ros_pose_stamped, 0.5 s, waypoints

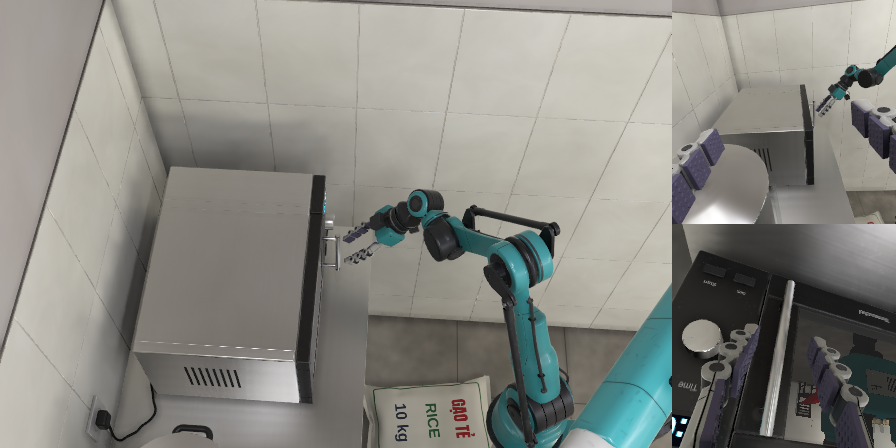R 445 -587 172, 65 8 -76, -12 99 0, 50. L 576 126 537, 6 -100 -7, -99 -7 12, 116. Camera 411 405 1968, 4 -51 -86, -100 -7 0
right_pose: {position: {x: 0.4449, y: -0.5872, z: 0.1716}, orientation: {x: -0.055, y: 0.936, z: 0.020, w: 0.348}}
right_gripper: {position: 0.0497}
left_pose: {position: {x: 0.5759, y: 0.1264, z: 0.5373}, orientation: {x: 0.561, y: -0.469, z: 0.466, w: 0.498}}
left_gripper: {position: 0.1160}

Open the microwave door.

right_pose: {position: {x: 0.4806, y: -0.5835, z: 0.1817}, orientation: {x: -0.058, y: 0.935, z: 0.021, w: 0.348}}
right_gripper: {position: 0.0417}
left_pose: {position: {x: 0.5764, y: 0.1258, z: 0.5372}, orientation: {x: 0.561, y: -0.469, z: 0.467, w: 0.497}}
